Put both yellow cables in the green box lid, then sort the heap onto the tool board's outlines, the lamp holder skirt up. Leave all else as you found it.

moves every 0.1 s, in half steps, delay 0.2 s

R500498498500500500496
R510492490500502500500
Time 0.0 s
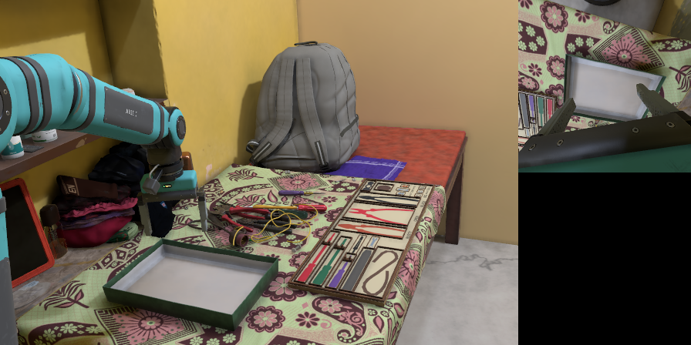C521 R444628506500600500400500499110

R526486478500506500489
R552476458500514500500
R580466438500520500490
R604456422500526500500
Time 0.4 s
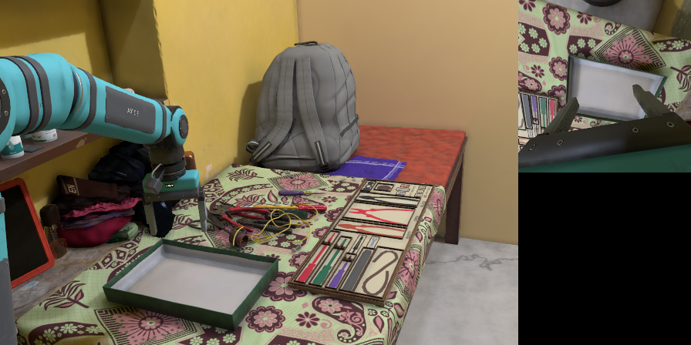C521 R446627504500600500400500501097

R619450409500530500490
R628448404500532498500
R630446402500532498490
R632446400500532498500
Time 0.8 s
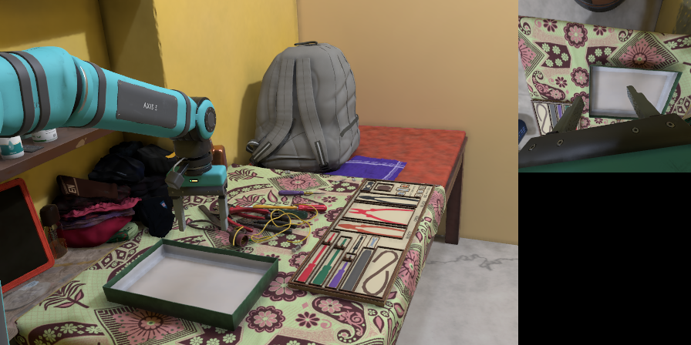C521 R466620490499600500402499518077

R631444400500532498490
R632446401499532498500
R631446400499532498490
R631446401499532498500
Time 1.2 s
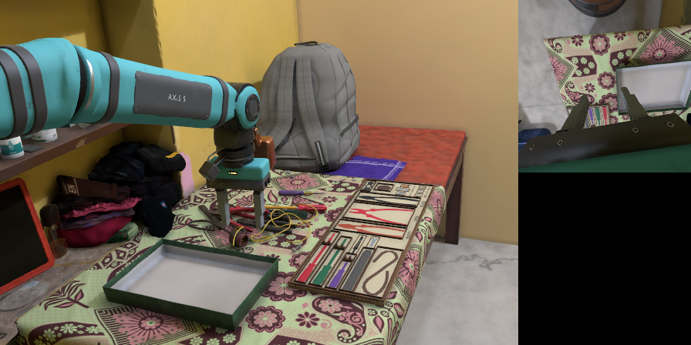C521 R485612476499600501406499534057

R631444399499532498492
R627446404497532499500
R619450409497530499497
R599458423497524499500
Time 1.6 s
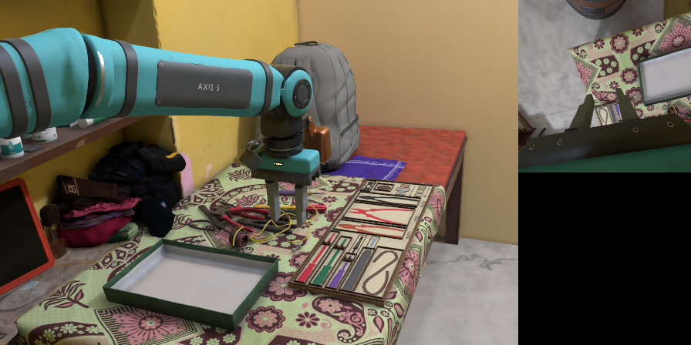C521 R506604460499600501413499550039

R576468441499518498500
R548478460499512498500
hold
hold
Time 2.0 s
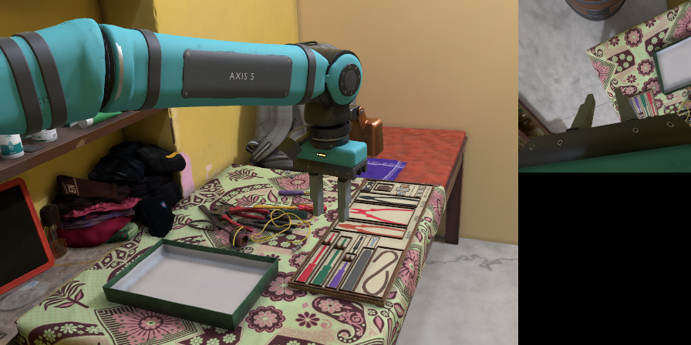C521 R523597448499600500422499562036

hold
hold
R499498498
hold
R497496497
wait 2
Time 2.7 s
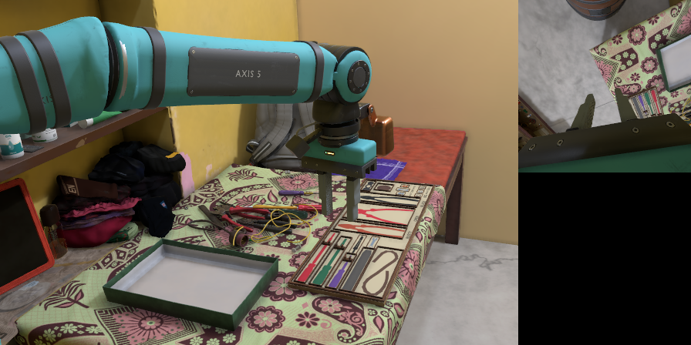C521 R524597447500600500422500563036

hold
hold
B500499501
B499497502
B498493505
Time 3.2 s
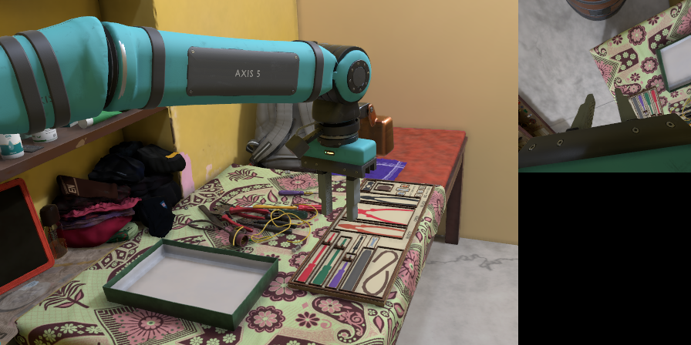C521 R524596447500600500422500563036

B496490508
B495486510
B494483512
B493479515
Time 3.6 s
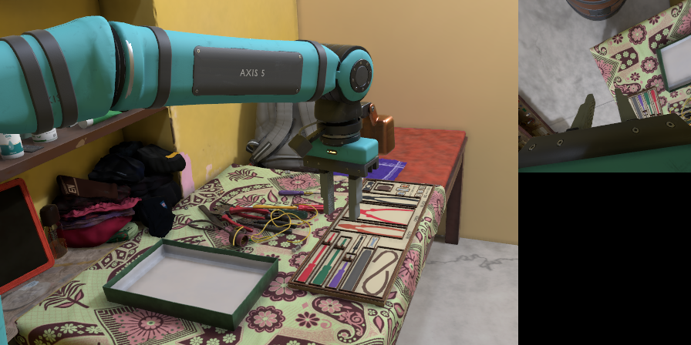C521 R525596448500600500421500562036

B492476518
B491473520
B490470523
B489466525
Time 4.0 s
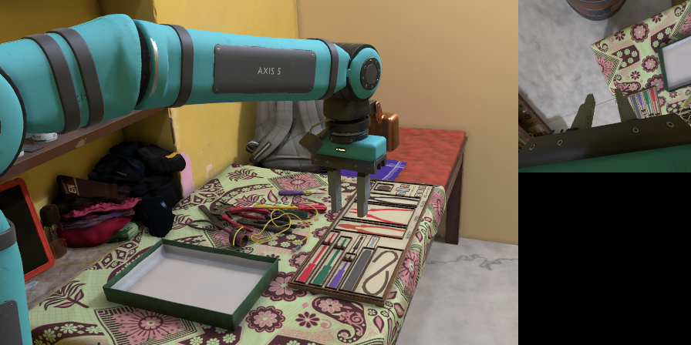C521 R530596450500600500418500557036

B488463527
B487460529
B486457532
B485454534
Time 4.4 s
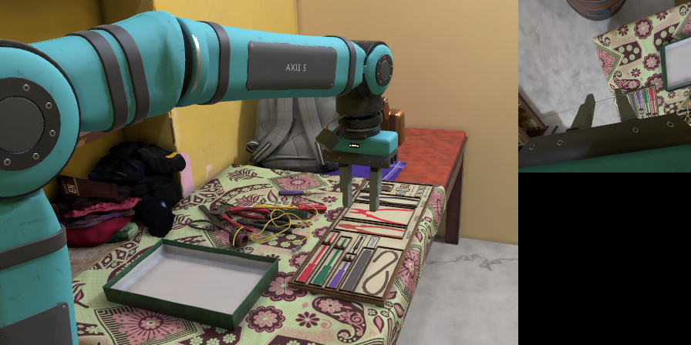C521 R535596454500600500414500552036

B484452536
B484449538
B483446540
B483444541
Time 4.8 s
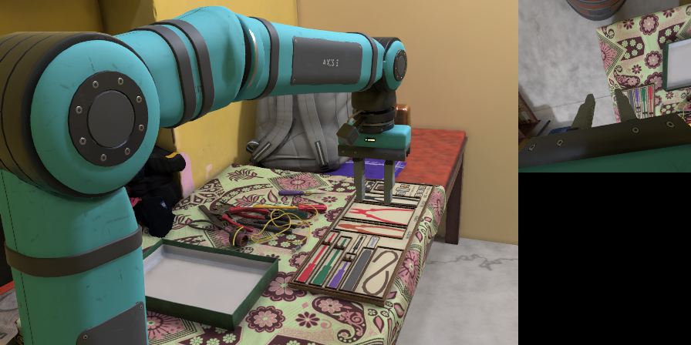C521 R542596461500600500409500542036

B482442543
B481439545
B480437546
B480435547
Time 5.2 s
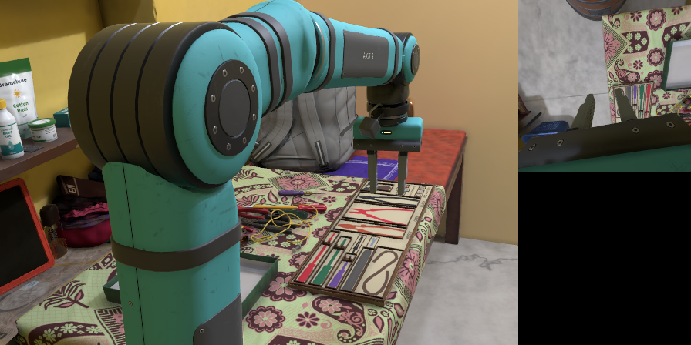C521 R549596469500600500405500532036

B480433549
B479431551
B479430552
B478429552
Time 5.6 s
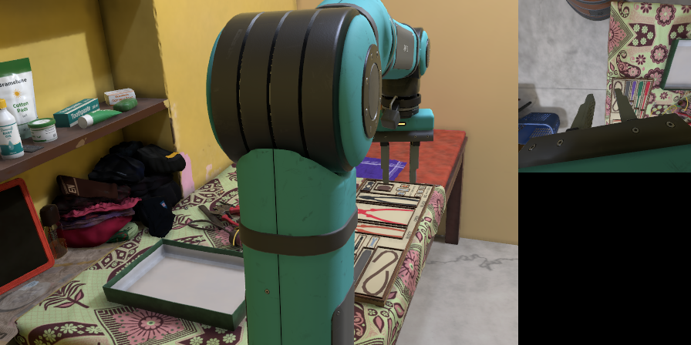C521 R558596481500600500401500516036

B478428553
B478426554
B478425555
B477424556
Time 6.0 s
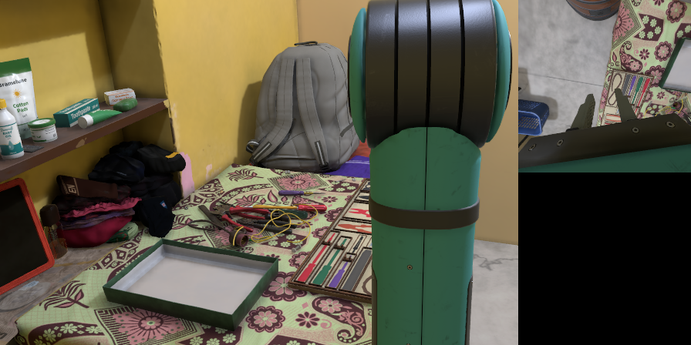C521 R563596492500600500400500503036

B477424556
B477424556
B477424556
B477423557
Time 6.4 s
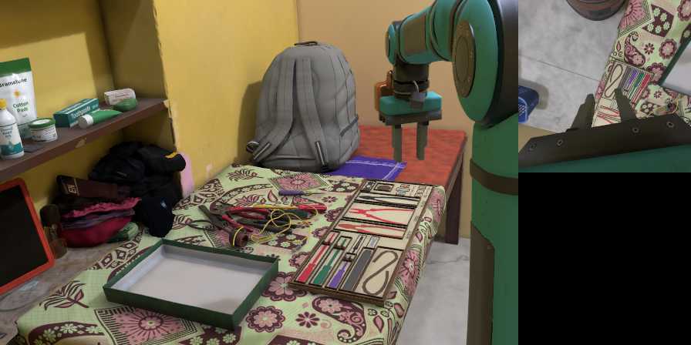C521 R569596508500600500401500485036

B477423556
B477423556
B478424556
B478424556
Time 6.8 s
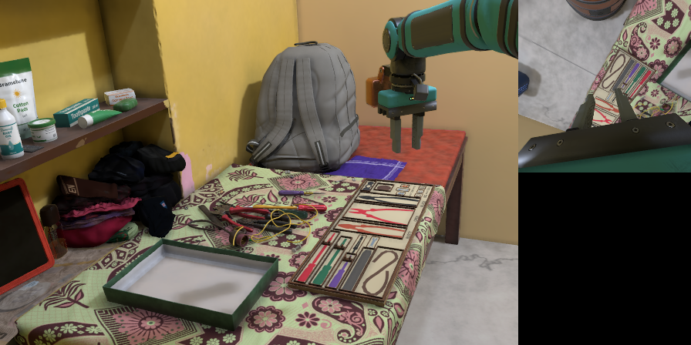C521 R571596521500600500404500471036

B478425555
B477426555
B478427554
B478428553
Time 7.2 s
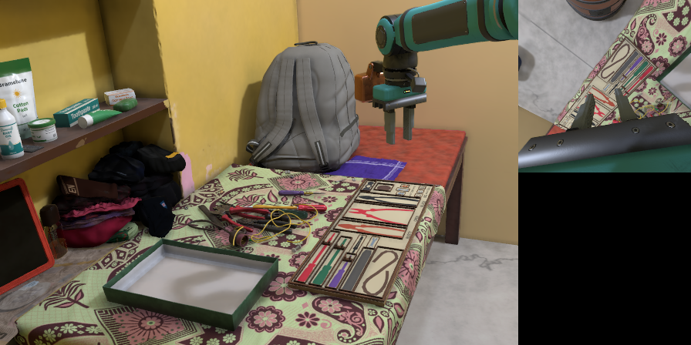C521 R570596537500600500410500456036

B479429552
B479431551
B479432549
B479434548
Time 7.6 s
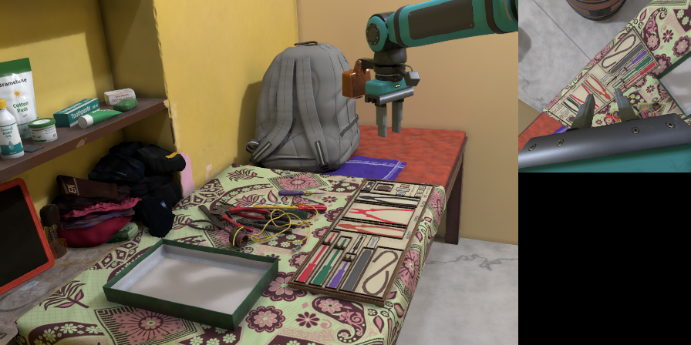C521 R568596551500600500418500442036

B480436547
B481438546
B482440544
B482443543
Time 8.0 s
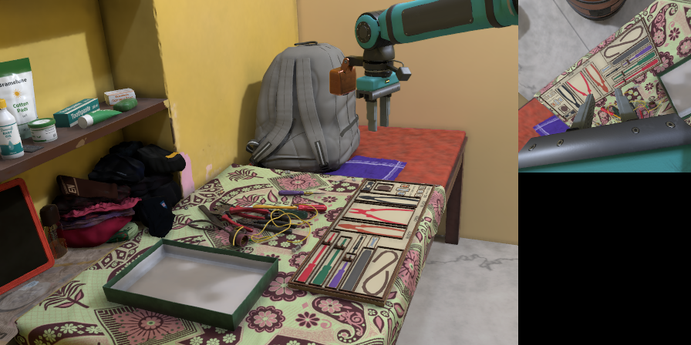C521 R564596563500600500427500432036

B483445541
B483447539
B484450536
B485453535
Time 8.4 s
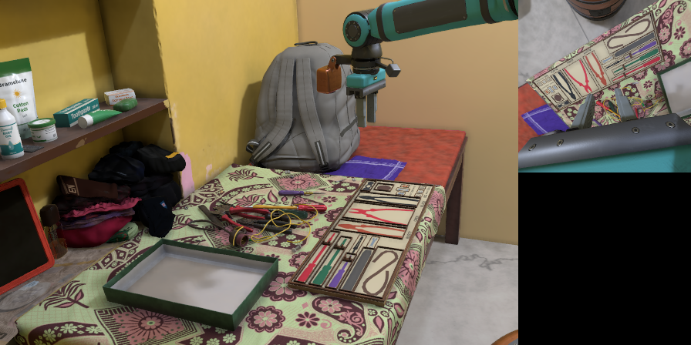C521 R559596573500600500436500423036

B486456533
B487459531
B488462528
B488465526
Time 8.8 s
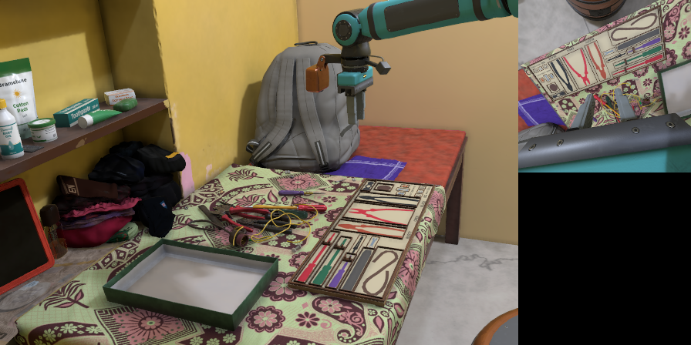C521 R554596581500600500444500417036

B489468524
B490471521
B492474519
B493478516
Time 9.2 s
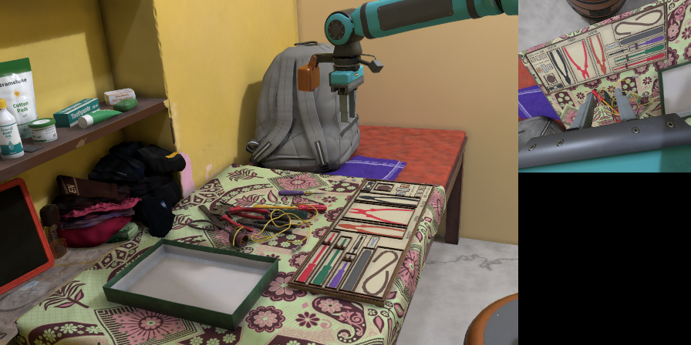C521 R550596587500600500450500413036

B494481514
B494484511
B495488509
B497492507
